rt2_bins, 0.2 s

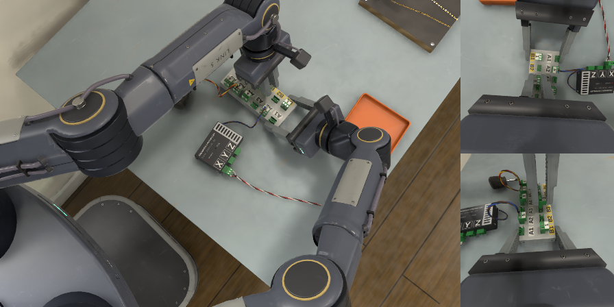R 629 -105 18, -4 80 -60, 100 5 0, 70. L 641 -52 63, 1 -29 -96, -100 -5 0, 14. Camera 339 -221 863, 17 16 -97, 69 -72 0

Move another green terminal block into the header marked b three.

0 128 128 128 128 128 128 117 128 128 124 128 128 128 255
